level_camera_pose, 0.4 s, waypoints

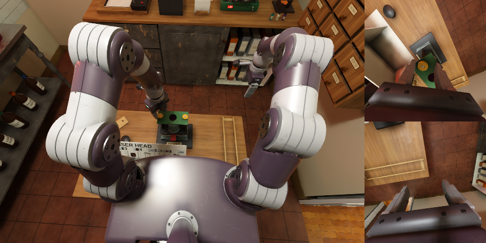R 312 620 501, 0 100 0, 5 0 100, 83. L -107 658 383, 0 100 0, 72 0 69, 47. Base. Head 3 63. Camera 932, 0 89 45, 100 0 0
R578655375500600500505500600083 L473665346500600500572500569047 B500500500 E500500

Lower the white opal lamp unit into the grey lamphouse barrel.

R578655375500600500504500600083 L474657356500600500572500570047
